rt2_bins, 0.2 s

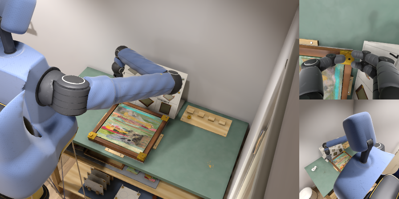R 708 -79 45, 0 0 -100, 100 5 0, 14, tips 0 -21 159, 15 15 160, -15 16 160. Base. Camera -646 -861 1571, 66 28 -70, 43 -90 5

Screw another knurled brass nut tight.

0 128 128 128 128 128 151 224 128 126 128 128 130 128 128 131 128 128 128 128
